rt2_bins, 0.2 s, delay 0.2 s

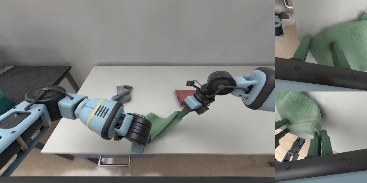R 424 -208 919, -6 35 -94, 40 -85 -34, 4. L 340 -13 819, 16 -4 -99, 97 -20 16, 47. Base. Head 0 46. Camera 190 0 1322, 70 0 -72, 0 -100 0

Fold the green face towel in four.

0 128 132 136 131 118 153 247 128 128 128 128 128 128 145 128 128 128 128 128
